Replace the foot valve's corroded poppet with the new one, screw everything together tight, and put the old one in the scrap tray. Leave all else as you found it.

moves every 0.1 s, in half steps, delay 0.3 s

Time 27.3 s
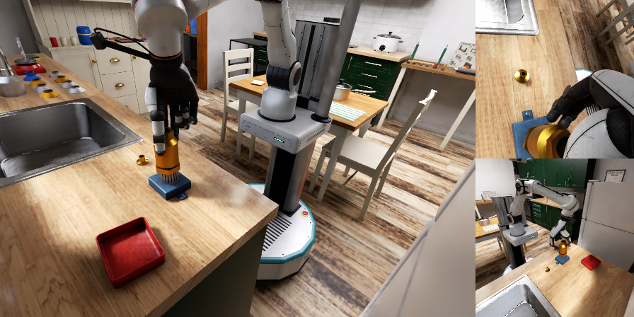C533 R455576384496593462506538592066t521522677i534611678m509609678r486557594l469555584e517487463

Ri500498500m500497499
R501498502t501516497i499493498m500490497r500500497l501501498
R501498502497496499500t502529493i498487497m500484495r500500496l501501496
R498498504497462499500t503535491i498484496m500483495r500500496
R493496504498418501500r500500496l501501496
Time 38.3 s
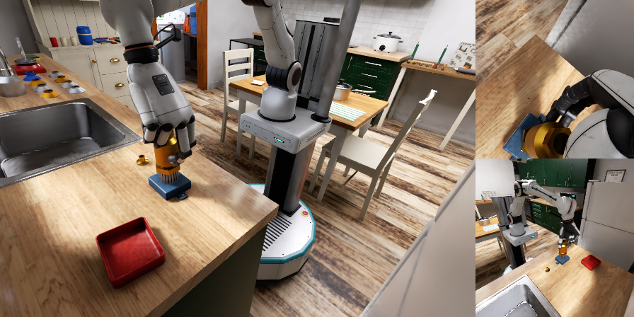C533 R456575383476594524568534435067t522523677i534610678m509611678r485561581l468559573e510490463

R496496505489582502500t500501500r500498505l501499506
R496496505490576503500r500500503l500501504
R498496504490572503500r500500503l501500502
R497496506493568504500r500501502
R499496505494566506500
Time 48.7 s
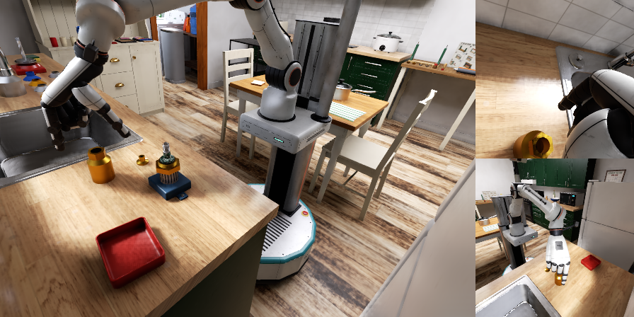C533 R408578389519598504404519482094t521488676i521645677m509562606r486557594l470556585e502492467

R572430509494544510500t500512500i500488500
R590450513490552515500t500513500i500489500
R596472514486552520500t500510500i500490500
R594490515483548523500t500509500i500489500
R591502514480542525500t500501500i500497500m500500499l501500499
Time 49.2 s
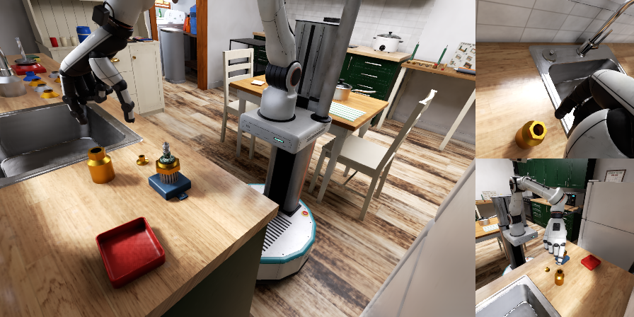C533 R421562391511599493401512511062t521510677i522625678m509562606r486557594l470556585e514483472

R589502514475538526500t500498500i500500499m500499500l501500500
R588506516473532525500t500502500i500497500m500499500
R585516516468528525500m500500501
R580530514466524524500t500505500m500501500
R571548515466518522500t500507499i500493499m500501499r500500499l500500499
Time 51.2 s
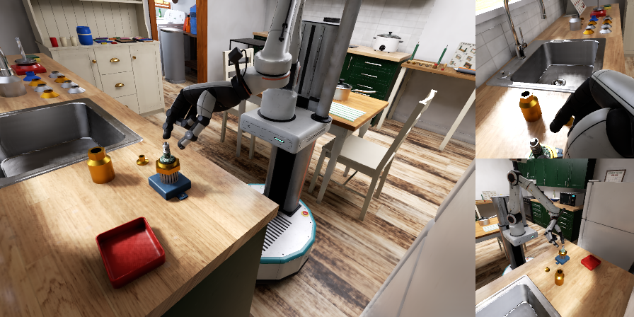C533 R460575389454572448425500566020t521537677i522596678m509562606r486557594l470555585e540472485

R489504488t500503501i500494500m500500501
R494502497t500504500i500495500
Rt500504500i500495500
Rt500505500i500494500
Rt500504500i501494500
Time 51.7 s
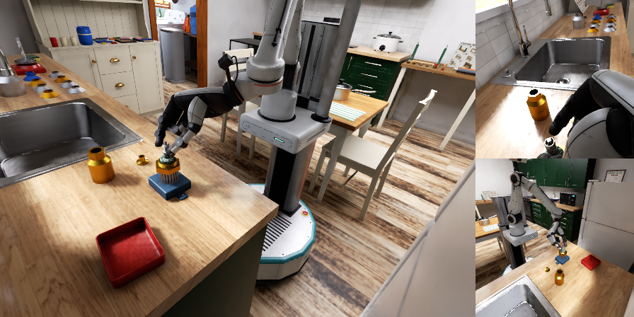C533 R456577385454572448425500566016t522539677i522591678m509562605r485557594l469556585e538474479

R501498502t500505500i501494500
Rt500505500i501494500
Rt499505500i500494500
Rt500502499i500497499m500500499
Rt500505498i501495497m500500496r500501496l501500497
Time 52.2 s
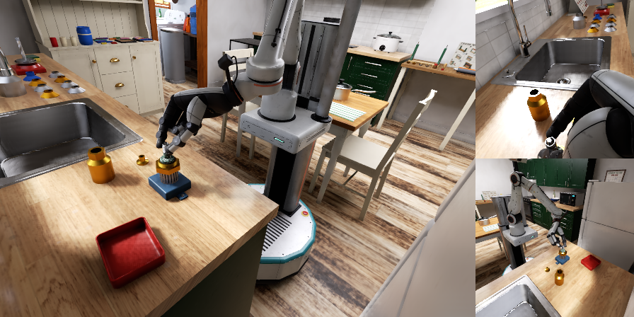C533 R456577385454572448425500566005t522547677i523582679m509562606r485557594l469556585e538474479

Rm500499495r501500496
Rt501507499i501494499m500500495r501500496l501501496
Rm500500495r500500496l501501496
hold
Ri501493498m500500496r500501496l500500497
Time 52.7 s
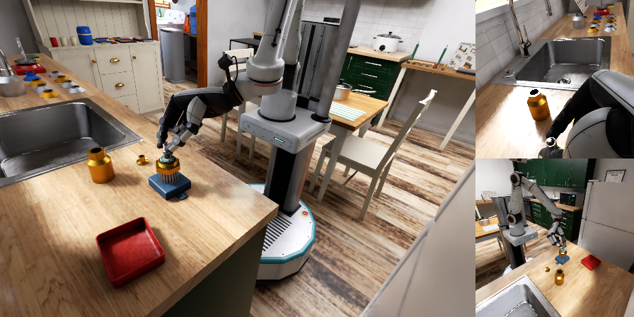C533 R456577385454572448425500566003t521548676i523581678m509562602r486557591l470556582e538474479

hold
Rt500506498m500501497r500501497l500501498
hold
hold
Rr499501499
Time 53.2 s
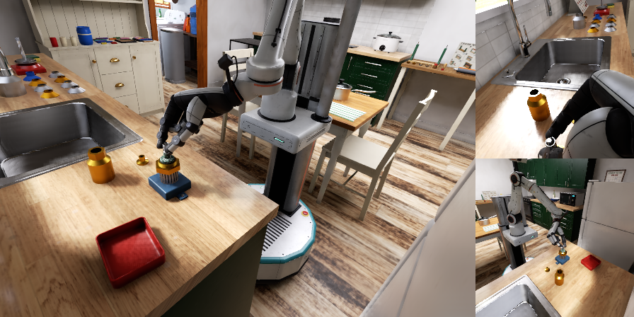C533 R456577385454572448425500566002t522548677i523581679m509562596r486558586l470557577e538474479

hold
R499492503
R499472503
R501454502
R503448501
R507458492500502500500
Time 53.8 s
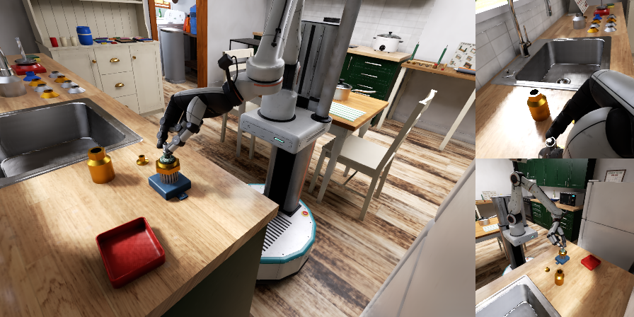C533 R456576385454572448425500566003t521548677i523580679m509563594r486559584l469558576e538474479

R522494474500506500500
R540522449500510500500
R559532427500514500500
R571532415498516501500
R573540414498516501500
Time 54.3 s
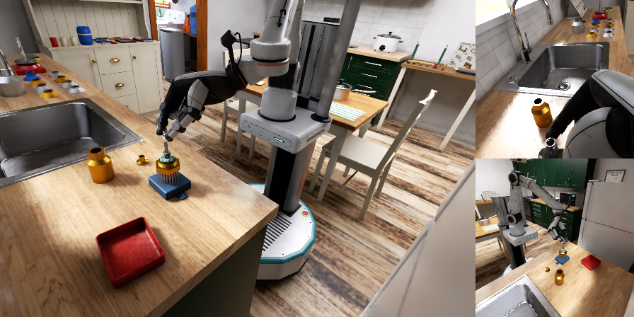C533 R458567382453572449426500568003t521548677i523580679m509563594r486559584l469558576e539474481

R564558422500514500500
R549582440500510500500
R534594459498506501500
R521588476497502499500t502506499
R511572487
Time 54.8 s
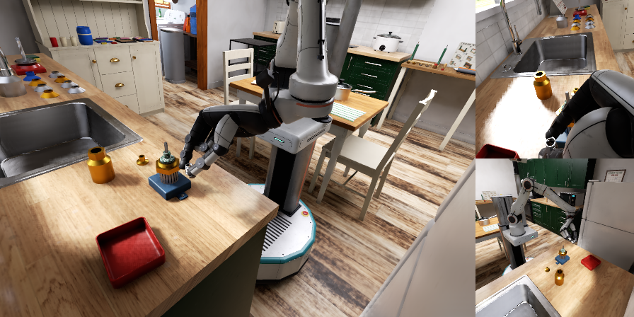C533 R476578361446572457437500578003t521548677i523580679m509563594r486559584l469558576e542486455

R502558496499498498500
R501544502
R500528504
R500514504
R499510503
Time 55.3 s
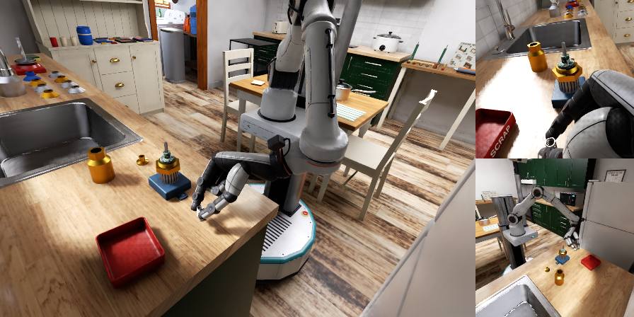C533 R481598353444572459440500580003t522548677i523580679m509563594r486559584l469558576e543499440

R499508503
R499504503
Rt499503499
Ri500499500r500501500
hold
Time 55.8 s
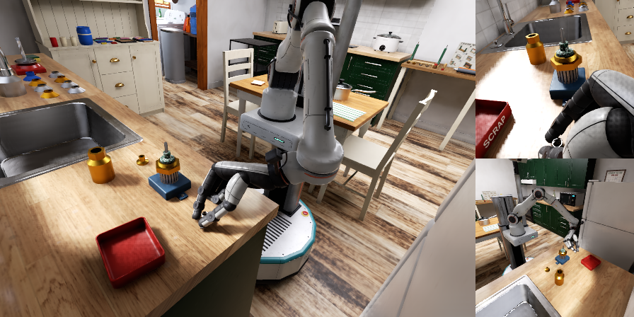C533 R481605353444572458440500580000t523550677i523578678m509563594r486559584l469558576e543501438

Rt499501500
Ri500499500
Rt499499500i500502500m500499501r500500501l501499501
R499496503t499490501i499512501m500498505r500498504l501498503
Rt499482501i498521501m500500505r500497505l500499505
Rt499481501i498522501m500500504r500497505l500500505
Rt499485500m500500503r500498504l500500504
Rt499490500i499506500m500500503r500500503
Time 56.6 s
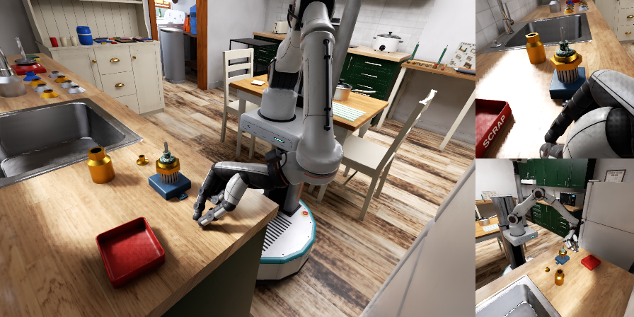C533 R481605353445572458440500580000t523554676i524575677m509562595r486559585l470558577e543501438

Rm500500503r500501502l500499502
Rt499496500m499500503r500501502l501499501
R506488506t499498500m499500503r500501502l501499501
R513470511t499499500
R514454517t500503500
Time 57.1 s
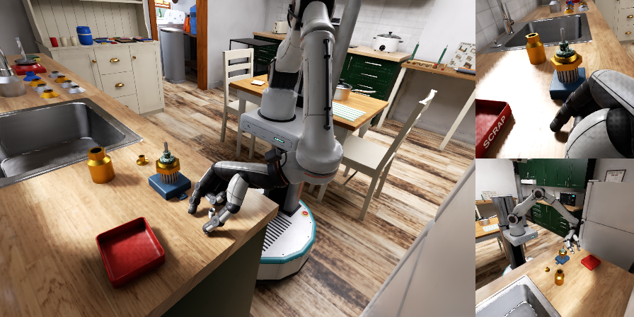C533 R481605353445572458440500580029t522531676i522599678m509562602r486556592l469556583e543501438

R510446517t500504500m500500501
R501430518t500504500
R495412519500498500500
R490398522
R488388523500498500500
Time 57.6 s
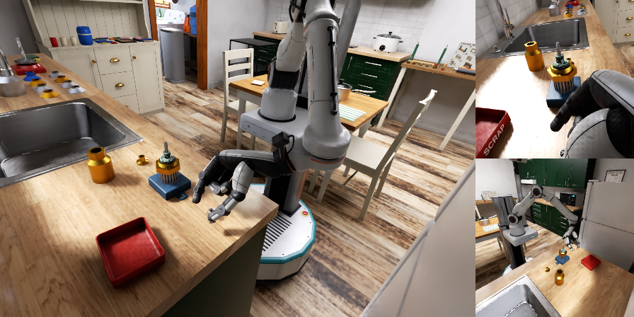C533 R484597356445572458440500580028t521531676i521600678m509561605r486557594l470555585e544496443

R483392531500496500500
R475396544500494500500
R463420568501492502500
R452456590499488503500
R446498598499486503500
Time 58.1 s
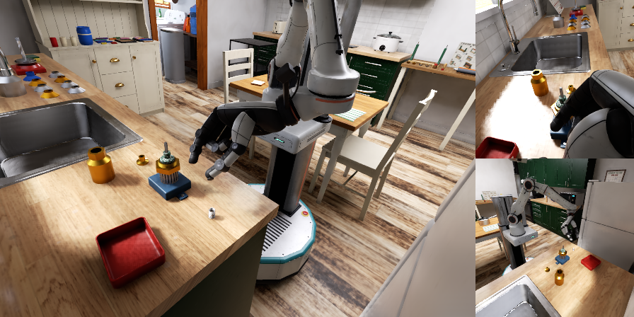C533 R481570362447572456437501578026t521534676i521600678m509561605r486557594l470555585e544483459

R447528597500486500500
R459552581500490500500
R471564558500494500500
R481562539501496502500
R488546523
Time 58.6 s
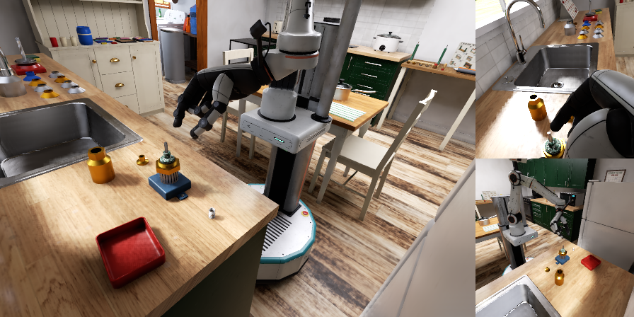C533 R469562384452572450428501569026t521534676i521600678m509561605r486557594l470555585e542472485

R493528516
R499510505502500499500
R499502503
hold
hold
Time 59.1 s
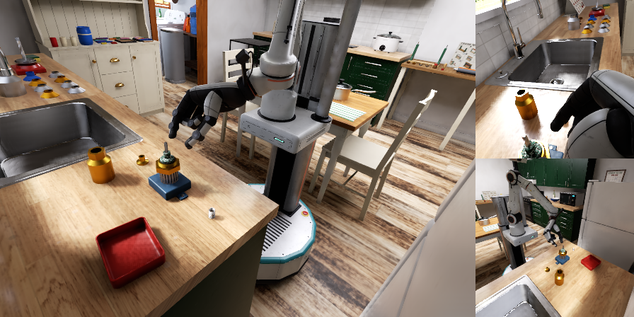C533 R464576393454571448425500566026t521534676i521600678m509561605r486557594l470555585e541472487

hold
R491506492t500502500i500496500
R483514482t500504500i500494500
R477516476i500494500
R478514478t500504500i500495499
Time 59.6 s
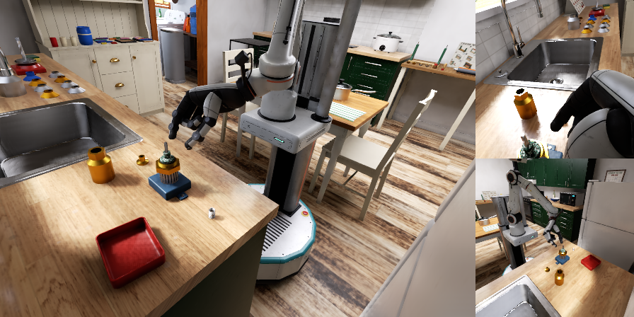C533 R464576393454572448425500566026t521534676i521600678m509561605r486557594l470555585e541472487

R483510482t500504500
R486508487t500500499
R486506487t500502499i500495499m500500497r500501497l500501497
R487506489t500503500i500497500m500501500r499500500l500500501
R492504493t500502501r500500501l500500501
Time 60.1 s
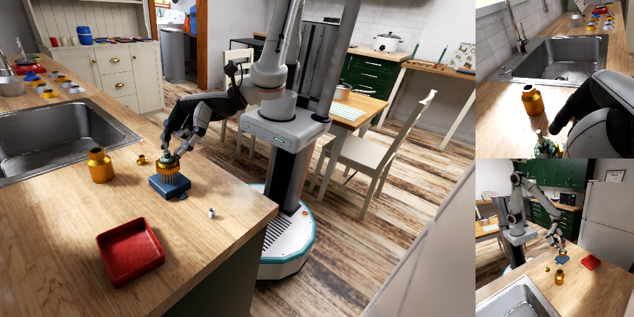C533 R459580387454572448425500566017t521539676i522593678m509561605r486557594l470555585e538474479

Rt500502501i500498501
Rt500503500m500500501
Rt500505500i500496500
Rt500505500i501495500
Rt500504500i500495500
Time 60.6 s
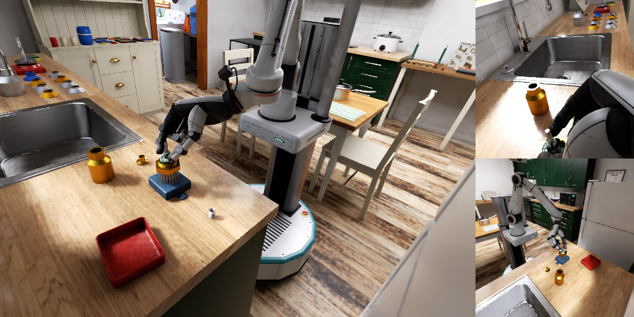C533 R456582384454572448425500566013t522542677i522589678m509562605r486557594l470556585e537476476

Rt500504500i500495500
Rt500504500i500495500
Rt500502499i500497499r500500499
Rt500504498i501495498m500500496r500500496l501501497
hold
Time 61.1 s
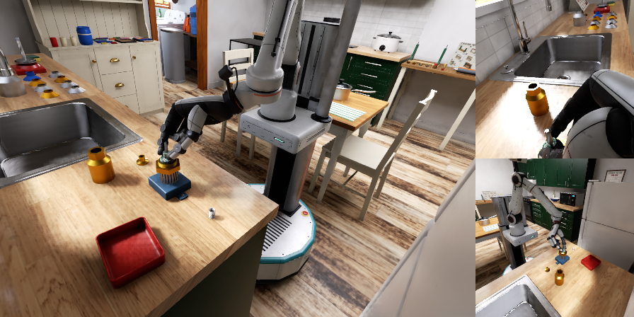C533 R457582385454572448425500566004t522547677i523584679m509562605r486557594l470556585e537476476

Rt500507499i501494499m500500495r500500496l501501496
R499494503m500500495r500500496l500500496
R501478502t500506499r500500496
R501460502m500500496r500501496l500501497
R500450504
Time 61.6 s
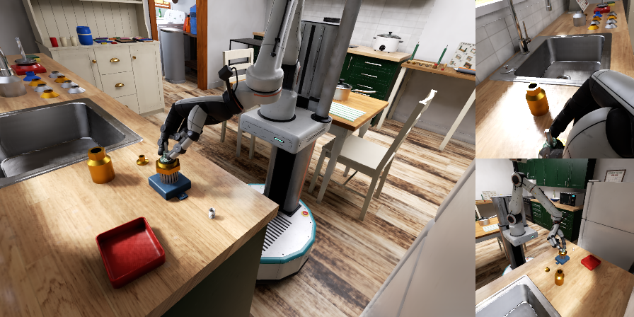C533 R457582385454572448425500566003t522548676i523582679m509562600r486557589l470557581e537476476

R499448503m500500497r499502498l500501498
R500446500
R501450497
R501474481500502500500
R502500455498504501500
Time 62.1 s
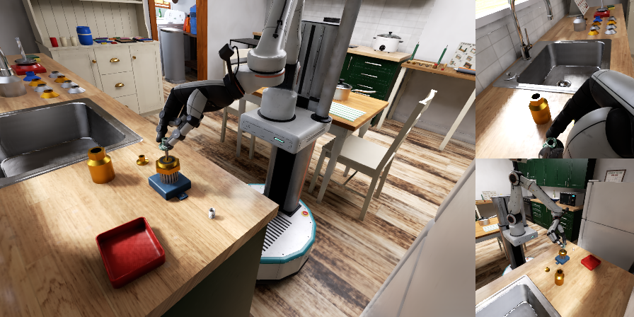C533 R457571385454572448425500566003t521548677i523582679m509563595r486558584l469558577e538474481

R502520427500506500500
R502526407500508500500
R505526396498508501500
R505528391498508501500
R503540397498508501500
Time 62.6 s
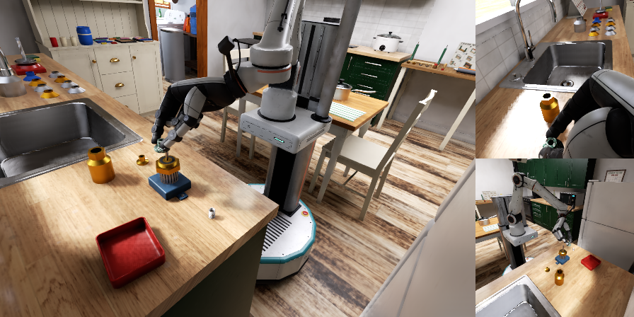C533 R457568372453573450427500569003t521548677i523582679m509563594r486559584l469558576e537476475

R503556408498506501500
R504564431498504501500
R501560453
R499548470497500502500
R500534484t502506499r500501499
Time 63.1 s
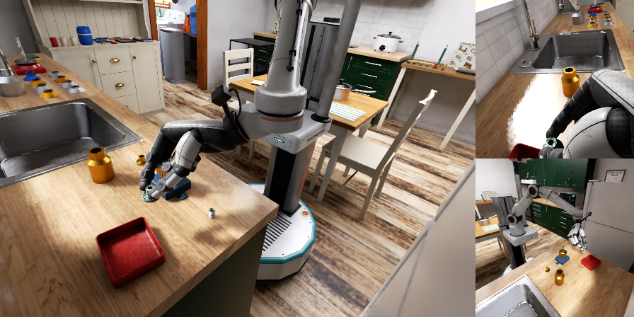C533 R458581345448573455434499575003t521548677i523582679m509563594r486559584l469558576e534494446

R501516495
hold
R499496503
hold
hold
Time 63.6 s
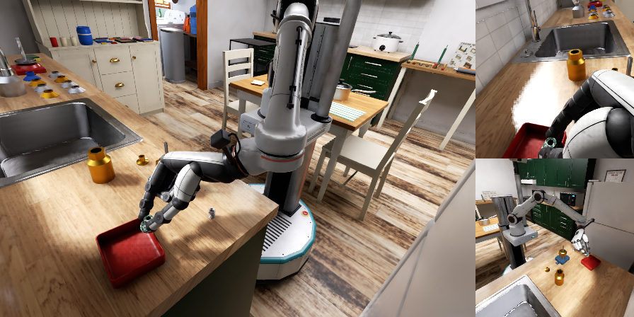C533 R458591338447572455435500576003t522548677i523582679m509563594r486559584l469558576e533505436

hold
R485502490
R471510477
R466520473
R470524476
R482528485
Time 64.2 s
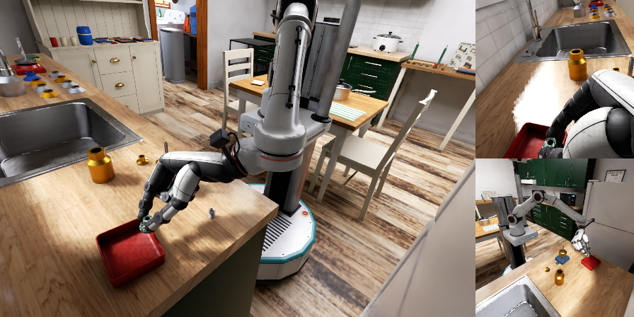C533 R457591337447572454434500575003t522548677i523582679m509563594r486559584l469558576e532506436

R493532495
R498528501
R499518503t500504499i500496499
R500514504t500501500i500499500
R500512504t500499500i500501500
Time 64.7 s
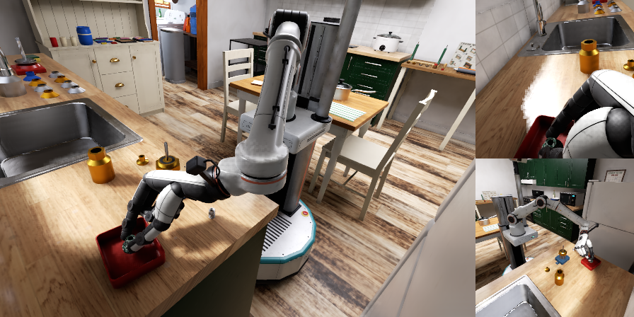C533 R450599331447572455434500576003t522548677i523582679m509563594r486559584l469558576e529516430

Rt500499500i500501500
Rt500498500i500502500
Rt500497500i500503500
Rt500494500i499507500m500500502r500499502l500499501
Rt500488499i499511499m500500503r500499503l500499502
